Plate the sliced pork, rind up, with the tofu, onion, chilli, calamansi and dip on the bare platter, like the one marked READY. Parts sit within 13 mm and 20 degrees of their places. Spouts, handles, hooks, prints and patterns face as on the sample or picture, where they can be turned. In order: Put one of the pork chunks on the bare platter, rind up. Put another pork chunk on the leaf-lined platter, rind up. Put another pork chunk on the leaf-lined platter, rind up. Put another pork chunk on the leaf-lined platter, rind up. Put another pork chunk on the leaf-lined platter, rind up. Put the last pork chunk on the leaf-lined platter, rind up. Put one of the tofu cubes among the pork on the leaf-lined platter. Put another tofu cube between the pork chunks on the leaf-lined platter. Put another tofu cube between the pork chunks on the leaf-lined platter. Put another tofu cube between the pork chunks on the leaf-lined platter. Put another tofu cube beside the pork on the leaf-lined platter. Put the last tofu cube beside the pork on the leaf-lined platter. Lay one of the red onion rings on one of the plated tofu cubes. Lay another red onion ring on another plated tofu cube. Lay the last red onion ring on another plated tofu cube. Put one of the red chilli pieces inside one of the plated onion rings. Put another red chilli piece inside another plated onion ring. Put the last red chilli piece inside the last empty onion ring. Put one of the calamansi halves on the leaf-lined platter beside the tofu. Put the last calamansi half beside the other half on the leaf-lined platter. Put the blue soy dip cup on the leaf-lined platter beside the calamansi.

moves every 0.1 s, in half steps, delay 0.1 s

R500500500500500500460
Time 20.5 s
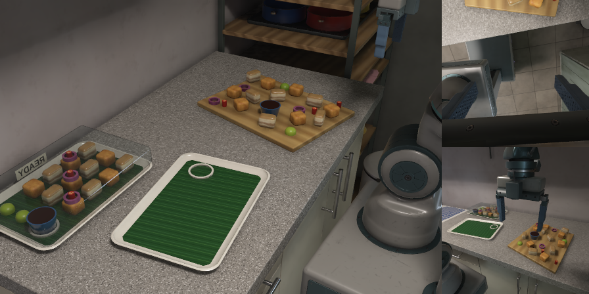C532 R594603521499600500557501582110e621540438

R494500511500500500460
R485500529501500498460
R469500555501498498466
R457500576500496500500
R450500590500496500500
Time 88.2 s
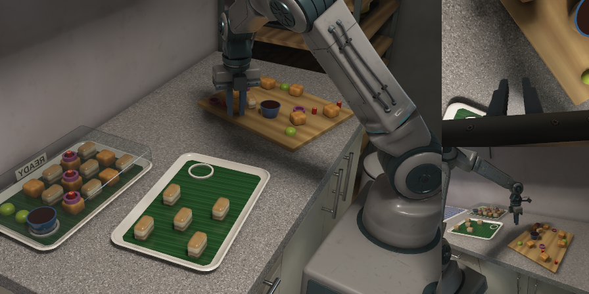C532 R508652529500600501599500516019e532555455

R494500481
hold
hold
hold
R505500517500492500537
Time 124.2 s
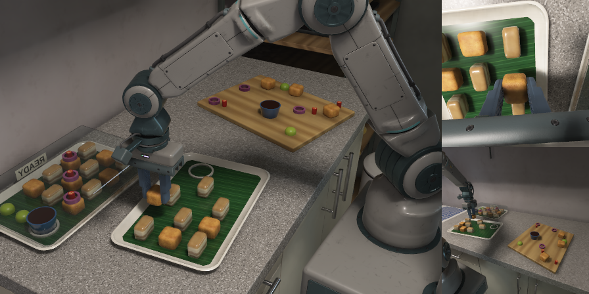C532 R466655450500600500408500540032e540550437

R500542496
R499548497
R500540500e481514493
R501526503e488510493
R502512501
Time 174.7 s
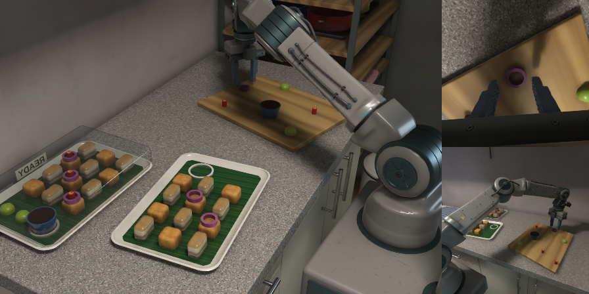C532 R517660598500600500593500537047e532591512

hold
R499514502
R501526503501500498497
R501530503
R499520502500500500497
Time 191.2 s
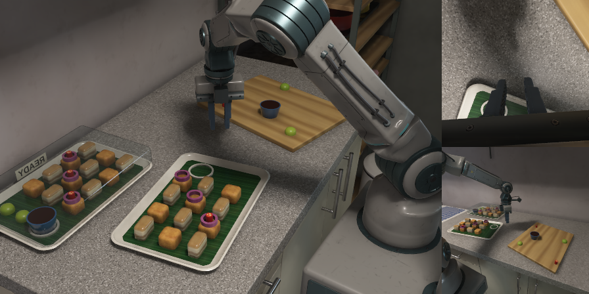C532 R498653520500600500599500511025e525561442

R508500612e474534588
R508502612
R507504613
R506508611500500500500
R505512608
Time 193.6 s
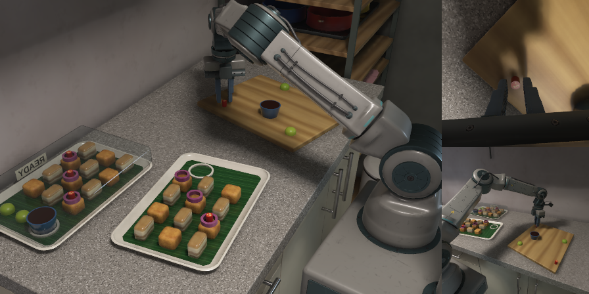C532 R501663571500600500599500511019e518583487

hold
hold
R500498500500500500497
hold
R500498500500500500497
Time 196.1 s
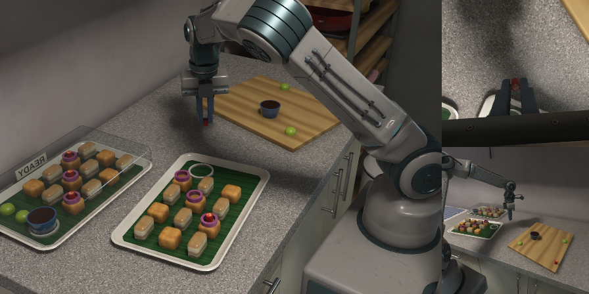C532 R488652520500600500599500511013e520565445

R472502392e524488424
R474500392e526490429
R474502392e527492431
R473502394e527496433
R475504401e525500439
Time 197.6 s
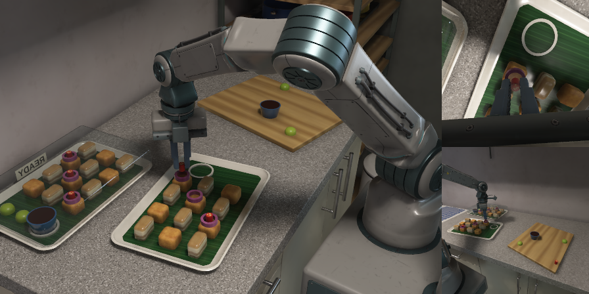C532 R477655476500600500599500511013e531562415

R500520500
R500512500
R500508500500500500511
hold
hold
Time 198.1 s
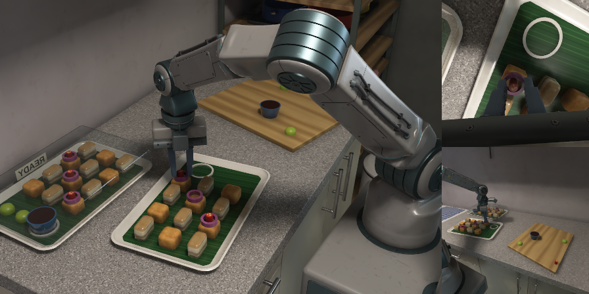C532 R477659476500600500599500511024e529564415

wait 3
R503484503
R512470509500500500503
R531468526e519480507
R552478543e517478517
R570488560e517472528
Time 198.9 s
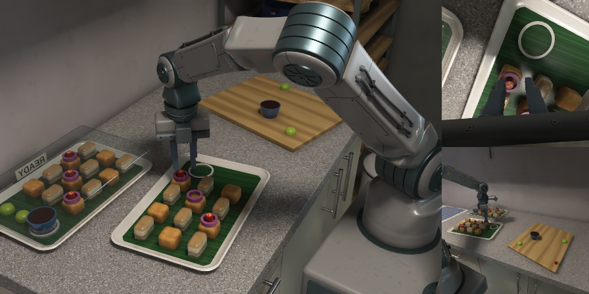C532 R480655479500600500599500511027e531561416

R581492570e518470539
R586496574e516472542
R584498574e515476546
R584500572e512480547
R586500572e511482551
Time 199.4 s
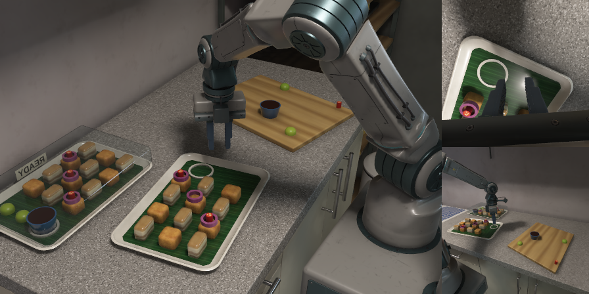C532 R500653496500600500599500511027e536554426

R586500572e510484553
R584500572e507486556
R584500572e506490558
R584500574e505492562
R584500574e506496564
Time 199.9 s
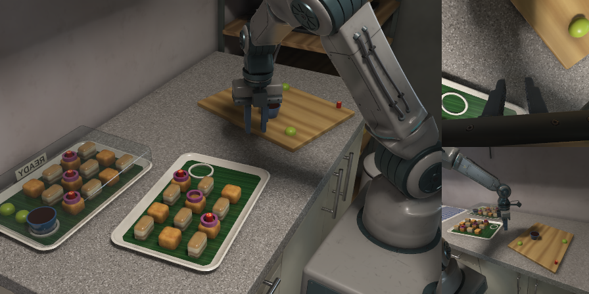C532 R522653514500600500599500511027e539550440

R584500574e506498566
R584498572e505500568
R584498572e504504570
R584500572e505508572
R584502572e506512575
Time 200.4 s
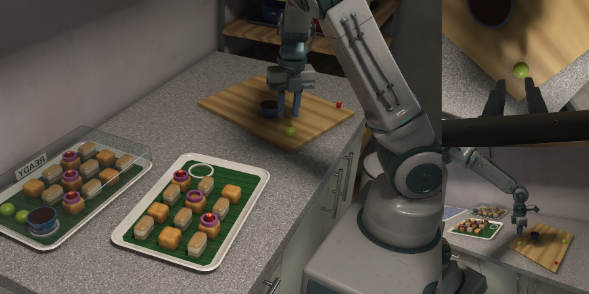C532 R544653533500600500599500511027e540549457

R584502574500500500500
R584502574
R586504572
R584506572e513526581
R583510571
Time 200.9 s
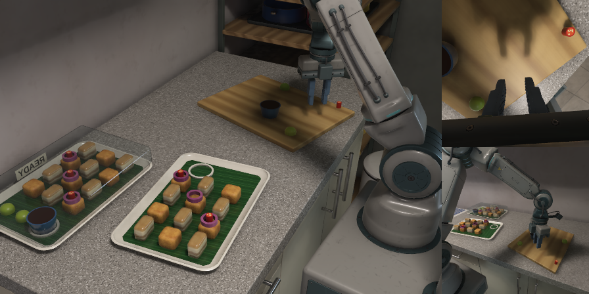C532 R566653552499600500599501511027e544553478

R576514566
R560518550
R539520532
R516514514
hold
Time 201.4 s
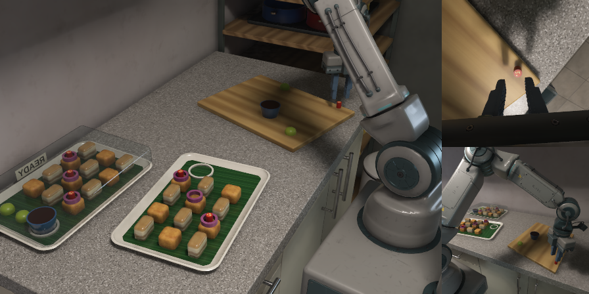C532 R583657567499600500599501511027e548560495

R500500500
hold
R499502502
R498514506
R497526508498500499497
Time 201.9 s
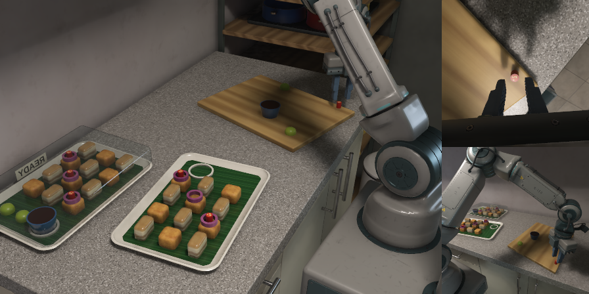C532 R583658567499600501599500511027e549560496

R497528508
R499520504500500500497
R500510500
R501504498500500500497
hold
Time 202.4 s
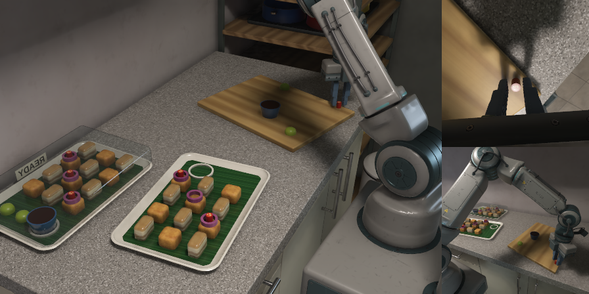C532 R583664568500600500599500511018e548563499

R500500500500500500497
hold
R500500500500500500497
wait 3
R495480496e494494487
R488460487e492484469
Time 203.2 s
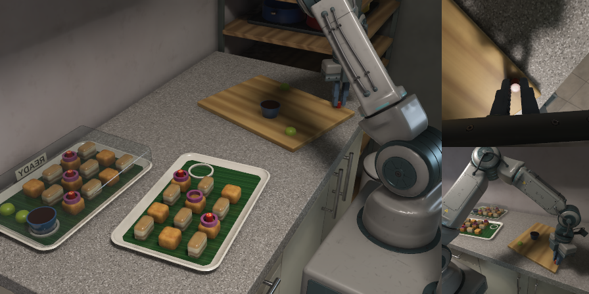C532 R583664568500600500599500511013e548563499

R466448464
R447450440
R432460424
R427472415e487460402
R425484415e488468404
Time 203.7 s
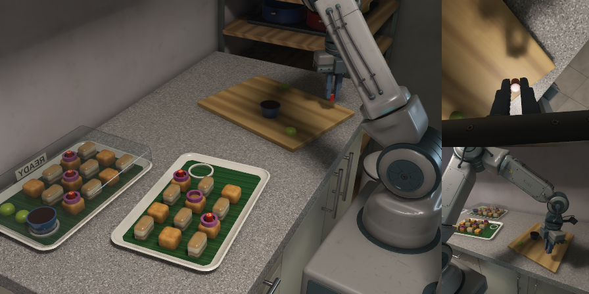C532 R573653558500600500599500511013e546555484

R423492414500500500500e494472406
R424496412e500476408
R424498412
R423500414
R423502414500500500500
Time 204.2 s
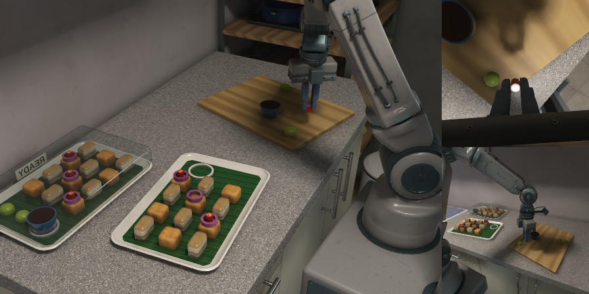C532 R553650535500600500599500511013e545547459

R424502412e503494418
R424500412
R421500413
R423500414
R423500414e500512425
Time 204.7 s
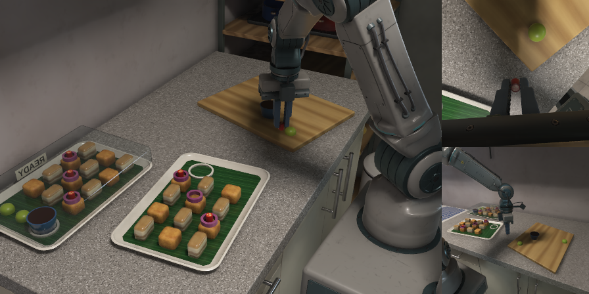C532 R533650513500600500599500511013e546546438

R424500412e497516427
R424500412e498518429
R423500414
R423500414
R421502413
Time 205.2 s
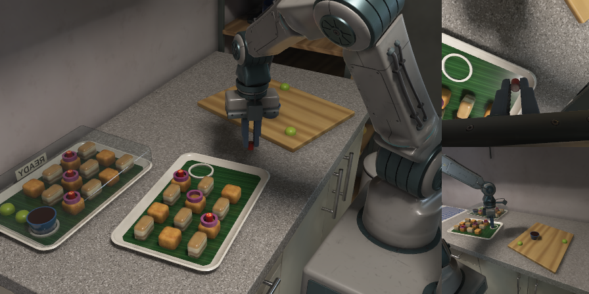C532 R514650490500600500599500511013e546550419

R424502412e497528444
R423504414e495530445
R425506415e493530450
R429508421
R444510439
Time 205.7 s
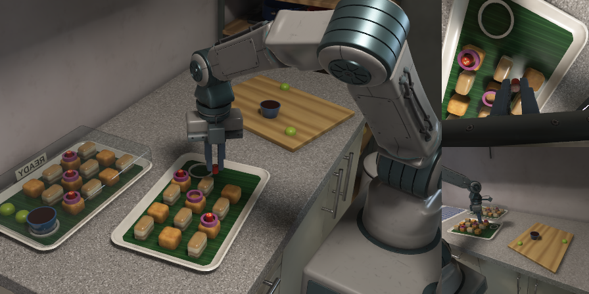C532 R494651468501600500599499511013e544557405

R461512456499500502500
R480510478
R494504493
hold
hold
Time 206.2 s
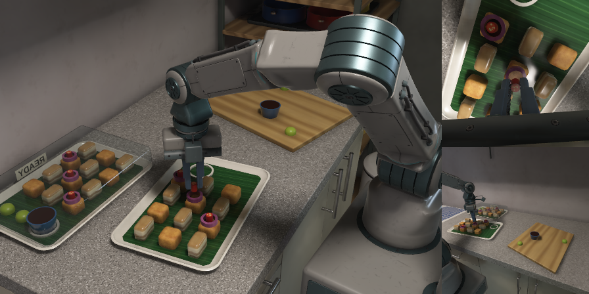C532 R485654457500600500599500511013e543561401

hold
hold
R502512501
R502524501
R502528501
R502522501
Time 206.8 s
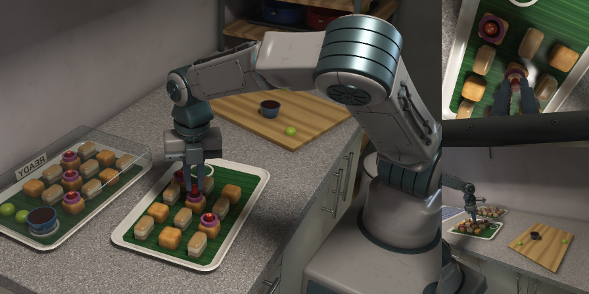C532 R485656458500600500599500511013e542561401

R500512500
R500506500500500500511
hold
hold
hold
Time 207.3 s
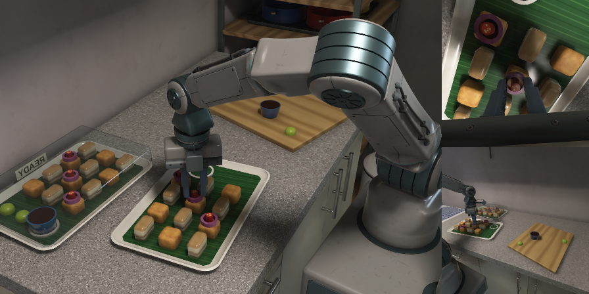C532 R485659458500600500599500511024e540562401

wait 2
R503484503e504498495
R508472512500500500518e511492500
R527470531
R544480555
R560486575
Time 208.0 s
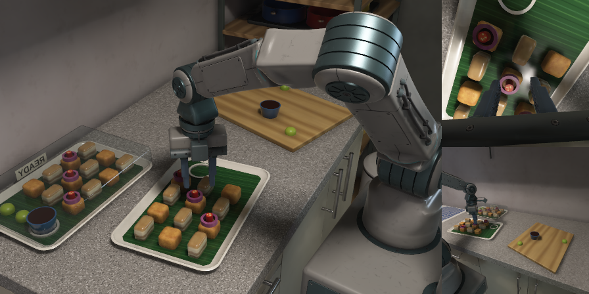C532 R489654462500600500599500511042e542560402

R567492584e500474545
R569494590e497478548
R571498590
R571498590
R571498590
